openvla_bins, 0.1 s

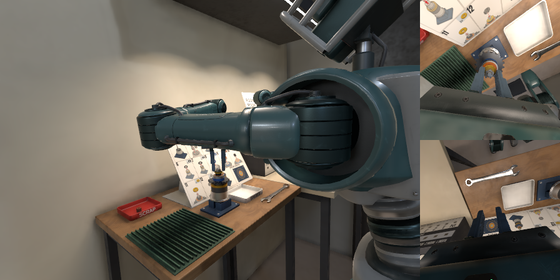R 232 30 910, 7 99 13, -69 14 -71, 26. L 30 98 756, 6 99 13, 100 -6 0, 24. Base. Camera 1227, -6 -99 -13

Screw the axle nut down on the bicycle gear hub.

128 128 128 128 128 128 60 128 128 129 128 122 127 72 128 128 128
